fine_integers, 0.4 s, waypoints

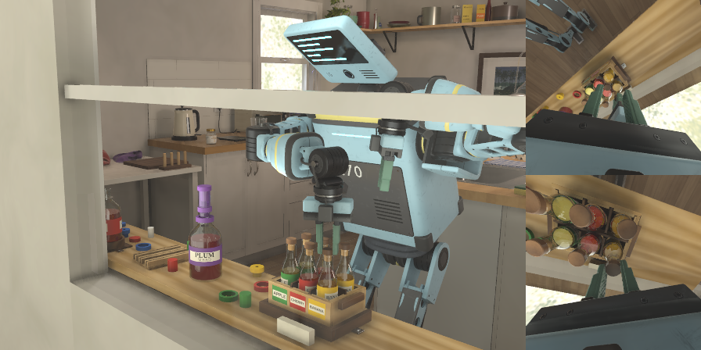R 452 143 199, -2 1 -100, -48 88 2, 25. L 339 216 350, 7 -8 -99, 78 62 0, 36. Base. Camera 1445 916 599, -70 -70 -18, -71 71 0
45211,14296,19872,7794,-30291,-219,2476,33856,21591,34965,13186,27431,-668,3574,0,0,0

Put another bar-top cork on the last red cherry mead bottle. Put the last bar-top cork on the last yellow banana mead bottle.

45244,14273,19784,7791,-30295,-205,4776,33852,21579,34965,13188,27430,-668,0,-1,-13,-2
